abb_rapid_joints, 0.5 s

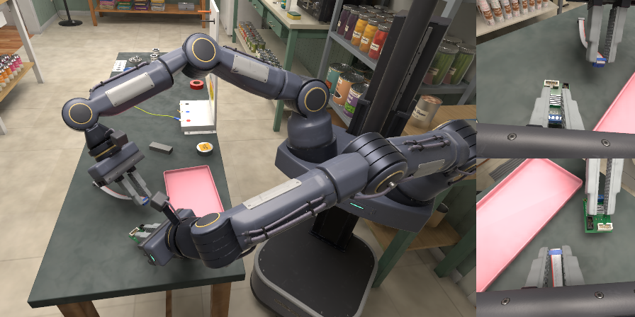R joints 36 56 26 44 -6 93 66, 569 -361 58, -7 62 -78, 99 12 0, 17. L joints -28 88 -8 25 47 56 97, 630 -282 48, 3 -82 -57, -100 -4 0, 13. Torso joints 453. Camera 854 73 584, -66 -41 -63, -57 82 7
T_ROB_R: MoveAbsJ [36.0,56.3,26.4,44.1,-6.0,92.7,65.7], vmax, fine, tool0;
T_ROB_R: g_MoveTo 16.6;
T_ROB_L: MoveAbsJ [-28.2,87.9,-8.4,25.2,47.4,55.6,97.3], vmax, fine, tool0;
T_ROB_L: g_MoveTo 13.0;
Set_torso [452.7];

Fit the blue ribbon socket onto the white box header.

T_ROB_R: MoveAbsJ [24.9,52.0,26.2,38.1,-5.5,97.0,80.0], vmax, fine, tool0;
T_ROB_R: g_MoveTo 0.0;
T_ROB_L: MoveAbsJ [-26.3,78.4,-8.1,29.6,45.5,65.5,95.4], vmax, fine, tool0;
T_ROB_L: g_MoveTo 0.1;
Set_torso [453.6];
